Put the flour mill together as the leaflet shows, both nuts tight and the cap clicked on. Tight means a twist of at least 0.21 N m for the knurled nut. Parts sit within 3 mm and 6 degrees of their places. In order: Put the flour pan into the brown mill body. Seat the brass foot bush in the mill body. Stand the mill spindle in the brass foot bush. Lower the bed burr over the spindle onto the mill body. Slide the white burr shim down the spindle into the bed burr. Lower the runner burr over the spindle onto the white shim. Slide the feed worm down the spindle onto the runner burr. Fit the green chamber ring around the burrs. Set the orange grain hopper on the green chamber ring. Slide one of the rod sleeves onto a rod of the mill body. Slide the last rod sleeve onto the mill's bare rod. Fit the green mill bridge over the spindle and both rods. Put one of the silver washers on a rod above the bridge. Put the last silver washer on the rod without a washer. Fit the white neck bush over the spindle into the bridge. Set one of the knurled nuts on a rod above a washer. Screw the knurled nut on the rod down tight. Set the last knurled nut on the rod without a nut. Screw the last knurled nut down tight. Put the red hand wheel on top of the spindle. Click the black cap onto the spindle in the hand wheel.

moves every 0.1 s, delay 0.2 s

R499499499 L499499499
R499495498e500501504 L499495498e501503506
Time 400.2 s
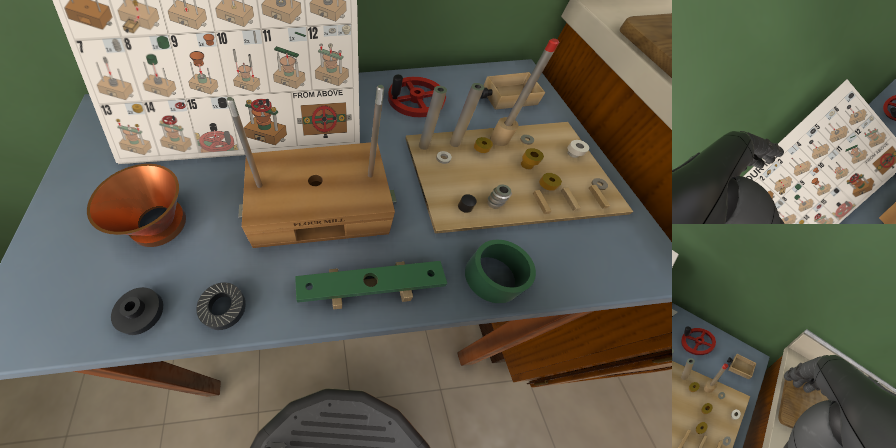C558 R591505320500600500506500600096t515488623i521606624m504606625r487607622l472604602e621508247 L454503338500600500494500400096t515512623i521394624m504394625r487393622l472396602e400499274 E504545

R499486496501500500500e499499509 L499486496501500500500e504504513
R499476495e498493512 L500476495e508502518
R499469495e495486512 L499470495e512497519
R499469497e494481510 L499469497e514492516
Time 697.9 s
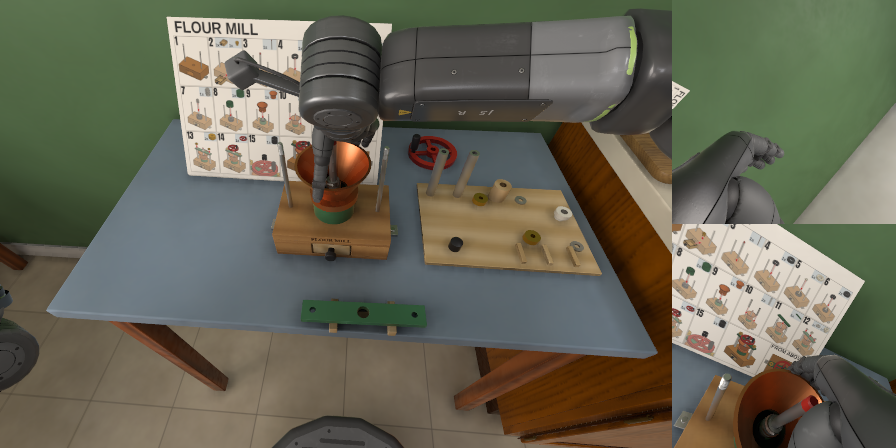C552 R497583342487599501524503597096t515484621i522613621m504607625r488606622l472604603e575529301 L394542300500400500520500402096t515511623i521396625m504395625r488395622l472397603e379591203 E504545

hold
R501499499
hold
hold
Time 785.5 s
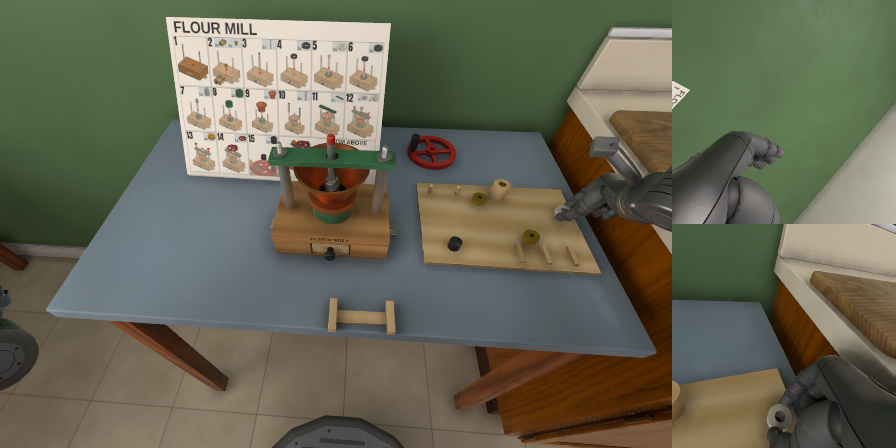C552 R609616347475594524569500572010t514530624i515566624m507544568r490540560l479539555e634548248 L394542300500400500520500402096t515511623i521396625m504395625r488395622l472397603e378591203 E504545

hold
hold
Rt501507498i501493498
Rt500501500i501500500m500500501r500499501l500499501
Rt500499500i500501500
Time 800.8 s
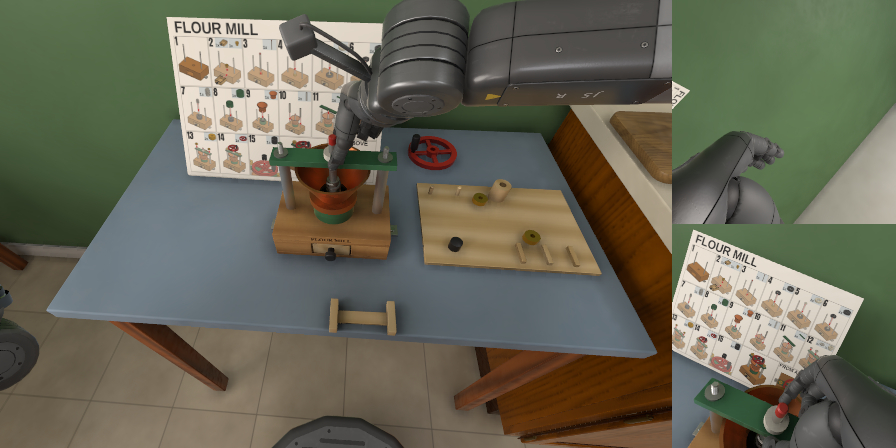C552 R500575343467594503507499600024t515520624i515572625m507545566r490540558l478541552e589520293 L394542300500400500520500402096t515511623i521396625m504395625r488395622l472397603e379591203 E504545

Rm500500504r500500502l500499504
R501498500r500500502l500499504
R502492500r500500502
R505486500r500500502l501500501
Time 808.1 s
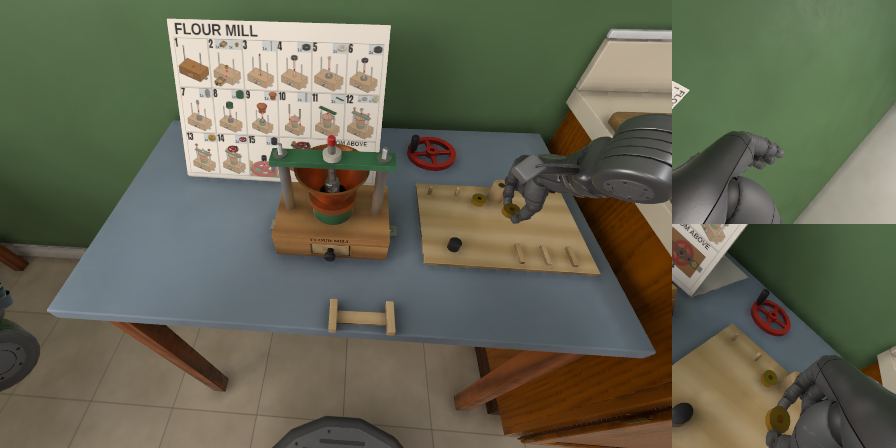C552 R573602340501600500497500600012t515527624i515563625m507545563r490542556l478542550e629537260 L394542300500400500520500402096t515511623i521396625m504395625r488395622l472397603e378591204 E504545

R457475514500491501500e476481527
R458475514500491501500
R458475514500492500500
R458475514501492500500
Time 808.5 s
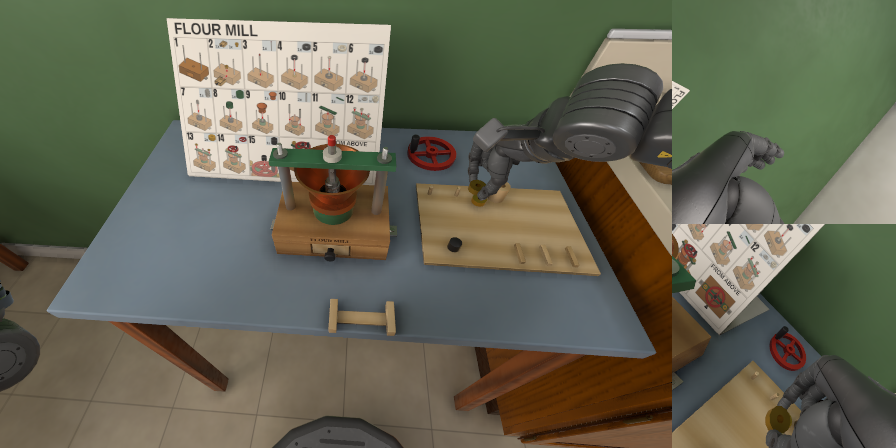C552 R557593345500600500485500599012t515527624i515563625m507545563r490542556l478542550e621531271 L394542300500400500520500402096t515511623i521396625m504395625r488395622l472397603e378591204 E504545

R458475514500492500500
R458476514500491500500
R458476513500491500500
R457476513501491501500
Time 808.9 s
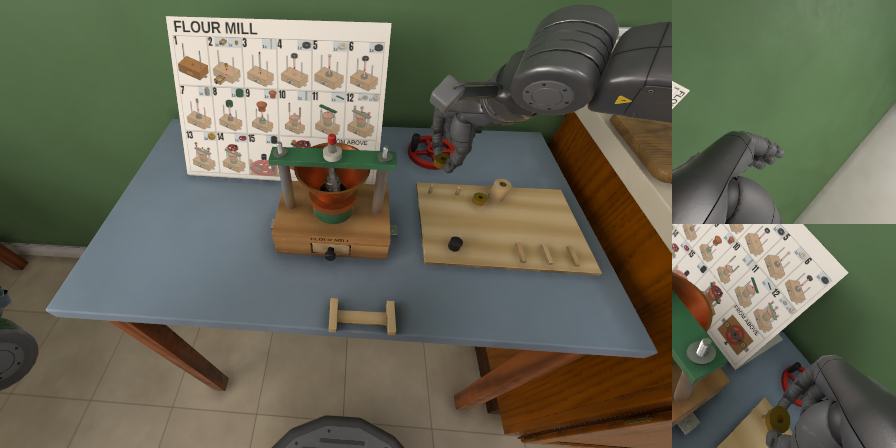C552 R541583350500600500474500597012t515527624i515563625m507545563r490542556l478542550e611525280 L394542300500400500520500402096t515511623i521396625m504395625r488395622l472397603e379591203 E504545

R458475513501492501500e468489518
R458477511500492501500t503516495r499501500e465489518
R457478507500491500500
R456481502500491500500
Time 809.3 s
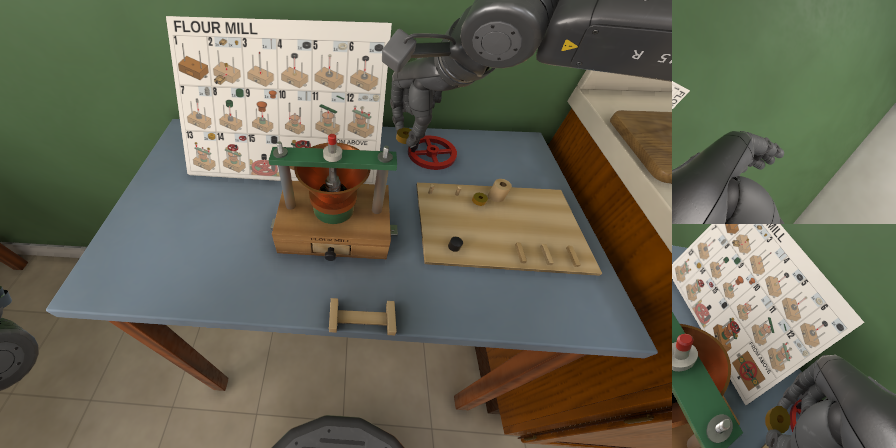C552 R523574356500600500462500593012t515527624i515563625m507545563r490542556l478542550e596520289 L394542300500400500520500402096t515511623i521396625m504395625r488395622l472397603e379591203 E504545

R455483497501491500500
R455486492501492501500
R454487488500491501500
R455490485500492501500
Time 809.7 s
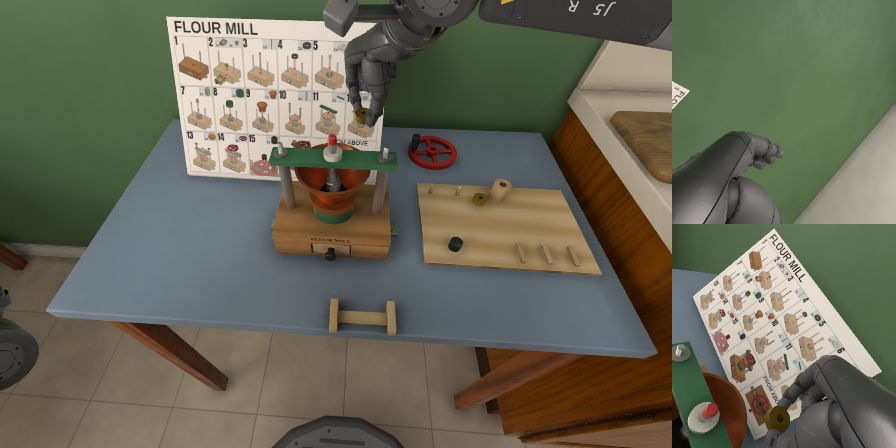C552 R506567356501600500452500588012t515527624i515563625m507545563r490543556l478542550e584518294 L394542300500400500520500402096t515511623i521396625m504395625r488395622l472397603e379591203 E504545

R456493484500493500500
R461498482500495500500e472493504
R467503482500497500500e476493502
R475506483
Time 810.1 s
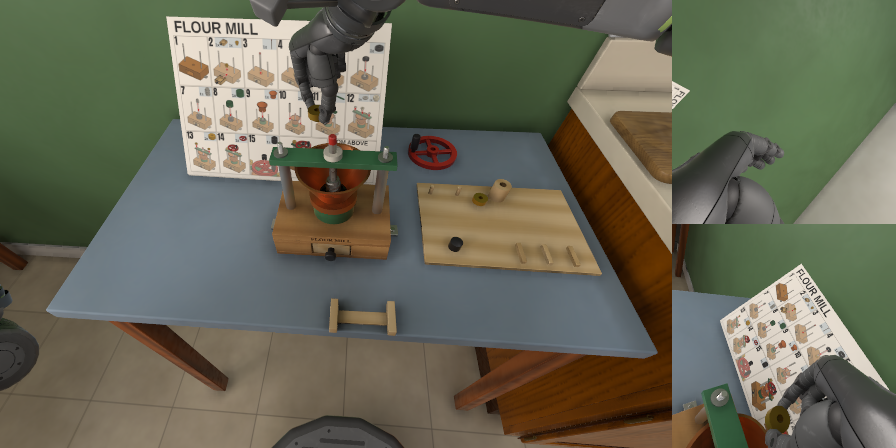C552 R491564352500600500444500583012t515527624i515563625m507545563r490543556l478542550e575517296 L394542300500400500520500402096t515511623i521396625m504395625r488395622l472397603e379591203 E504545

R482506487
R490504491
hold
hold
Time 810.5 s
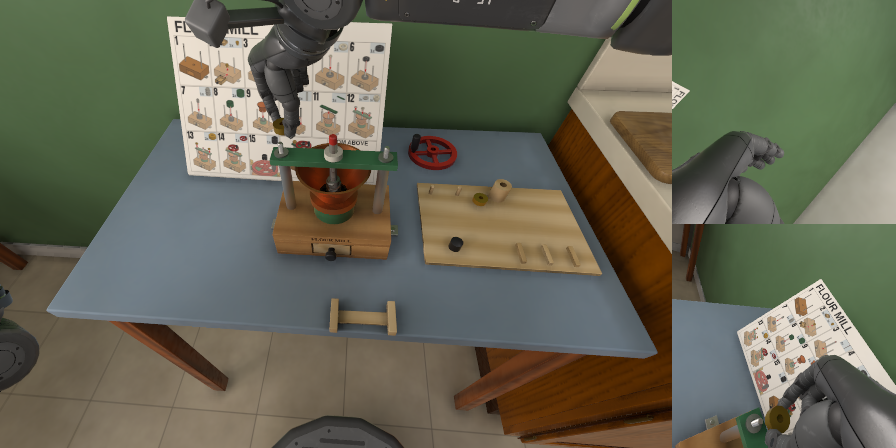C552 R480566346500600500442501581012t515527624i515563625m507545563r490543556l478542550e568515297 L394542300500400500520500402096t515511623i521396625m504395625r488395622l472397603e379591203 E504545

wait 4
R502498499
hold
hold
hold
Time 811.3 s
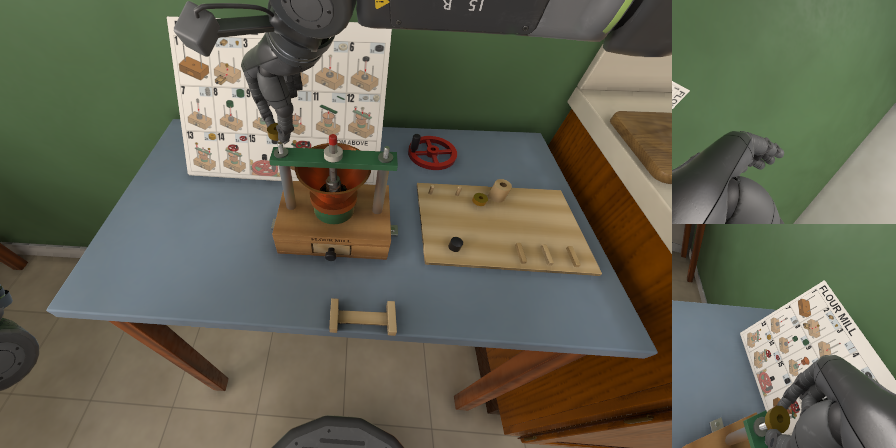C552 R479567345500600500442500581012t515527624i515563625m507545563r490543556l478542550e568515297 L394542300500400500520500402096t515511623i521396625m504395625r488395622l472397603e379591203 E504545

hold
R501501499
R502503498
R502505498500499501500
R502505499
R501505499
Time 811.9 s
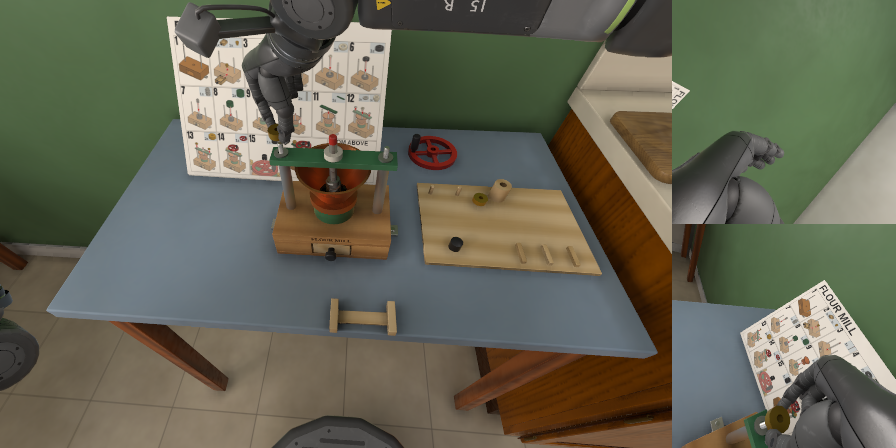C552 R479567344500600500442500581012t515527624i515563625m507545563r490543556l478542550e568515297 L394542300500400500520500402096t515511623i521396625m504395625r488395622l472397603e379591203 E504545

R500504500
R500504499
R501505500
R501505499
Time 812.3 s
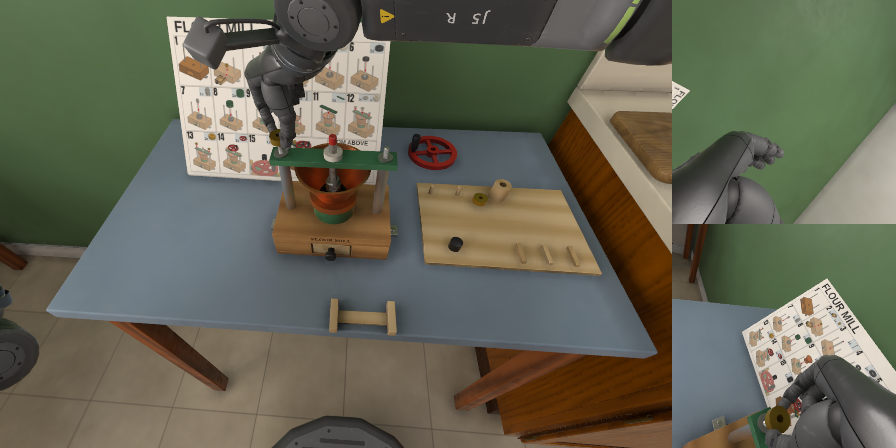C552 R479569344499600500441500581012t515527624i515563625m507545563r490543556l478542550e569516297 L394542300500400500520500402096t515511623i521396625m504395625r488395622l472397603e379591203 E504545

R502505500
R501503499
hold
hold
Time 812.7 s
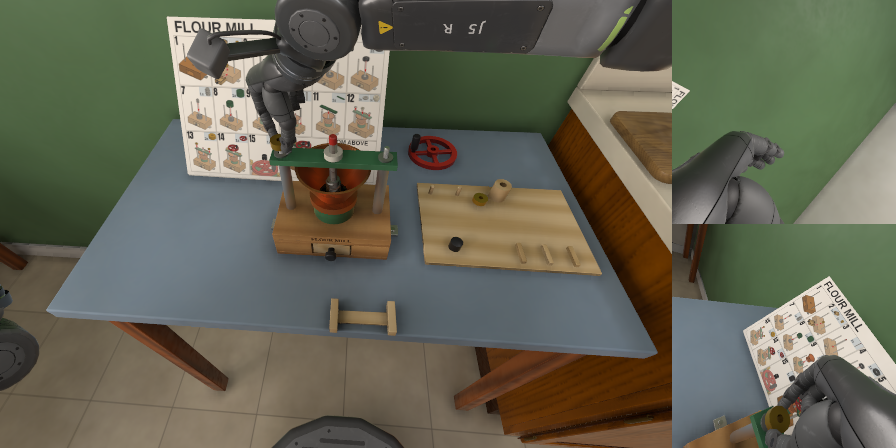C552 R479571344499600500441500581012t515527624i515563625m507545563r490543556l478542550e569517298 L394542300500400500520500402096t515511623i521396625m504395625r488395622l472397603e379591203 E504545

Rt501512497i502488497
Rt500504499i500496499
Rt500499500i500501500
Rt500499500
Rt500498500i500501500
Rt500498500i500502500
Rt501496500i500503500
Rt500498500
Ri500503500m500499505r500498504l500499503
